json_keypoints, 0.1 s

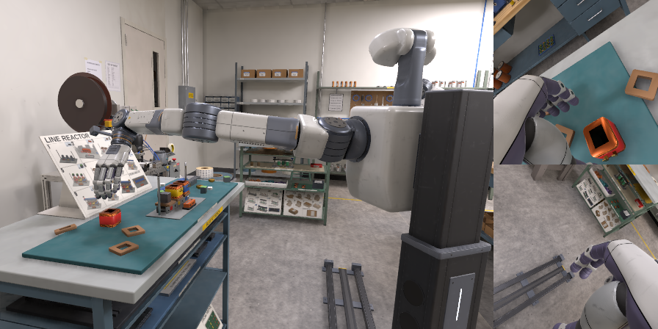R 468 -369 1125, 0 -1 -100, 100 0 0, 66, tips 15 6 125, 24 87 126, 6 87 126, -9 40 66, -21 39 60. L 336 798 977, 0 0 -100, 92 -39 0, 77, tips 15 -1 124, 22 -93 126, 4 -93 125, -13 -94 121, -28 -94 107. Base. Camera -637 689 1223, 93 -31 -18, -31 -95 2
{"right": {"points": [467.8, -367.9, 1244.6, 425.2, -368.6, 1124.5, 511.5, -368.8, 1124.8], "thumb": [14.6, 5.8, 124.6], "index": [23.7, 87.3, 125.6], "middle": [6.3, 87.1, 125.7], "ring": [-9.5, 40.0, 65.8], "little": [-20.9, 39.3, 59.8]}, "left": {"points": [336.0, 798.3, 1097.4, 380.7, 779.2, 977.4, 291.3, 817.3, 977.4], "thumb": [15.1, -0.8, 124.2], "index": [21.5, -93.1, 125.7], "middle": [3.7, -92.7, 125.3], "ring": [-12.7, -93.5, 121.2], "little": [-27.8, -94.2, 107.4]}, "base": [0.0, 0.0, 0.000]}

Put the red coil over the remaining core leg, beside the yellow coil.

{"right": {"points": [467.6, -367.0, 1245.0, 425.0, -367.8, 1124.9, 511.4, -368.0, 1125.2], "thumb": [14.7, 5.5, 124.6], "index": [23.6, 87.8, 125.6], "middle": [6.3, 87.1, 125.8], "ring": [-9.5, 40.0, 65.3], "little": [-21.5, 39.4, 59.0]}, "left": {"points": [340.1, 795.2, 1077.1, 384.8, 776.1, 957.1, 295.4, 814.3, 957.1], "thumb": [15.1, -0.6, 124.3], "index": [21.4, -93.5, 125.3], "middle": [3.7, -93.6, 125.2], "ring": [-12.7, -93.6, 121.2], "little": [-27.7, -94.3, 107.5]}}
